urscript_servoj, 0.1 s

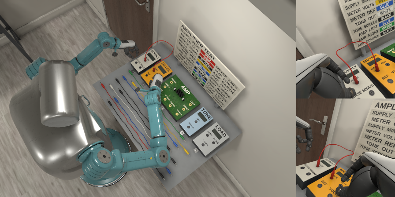R joints 52 24 -67 97 26 -43 61, 521 42 124, 7 50 -86, 92 30 25, 6, tips 15 32 124, 16 62 126, 6 43 74. L joints 19 21 -1 108 35 -72 15, 528 238 123, 12 -36 -93, -99 1 -13, 6, tips 15 -32 124, 16 -62 125, 7 -43 74. Torso joints 341. Base. Camera 156 -425 1348, 21 30 -93, 81 -58 0
servoj([0.9004, 0.4136, -1.1662, 1.6972, 0.4562, -0.7468, 1.0617]) # right
rq_move(240) # right
set_thumb([0.015, 0.032, 0.124]) # right
set_index([0.016, 0.062, 0.126]) # right
set_middle([0.006, 0.043, 0.074]) # right
servoj([0.3275, 0.3665, -0.0181, 1.8861, 0.6121, -1.2558, 0.2616]) # left
rq_move(240) # left
set_thumb([0.015, -0.032, 0.124]) # left
set_index([0.016, -0.062, 0.125]) # left
set_middle([0.007, -0.043, 0.074]) # left
set_torso([0.341])
set_base([0.000, 0.000, 0.0000])

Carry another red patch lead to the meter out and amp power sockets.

servoj([0.8177, 0.5827, -1.1676, 1.8756, 0.3904, -0.6231, 1.0029]) # right
set_thumb([0.015, 0.032, 0.125]) # right
set_index([0.015, 0.062, 0.126]) # right
servoj([0.2206, 0.4002, -0.0263, 2.0378, 0.5570, -1.2287, 0.2292]) # left
set_index([0.015, -0.062, 0.125]) # left
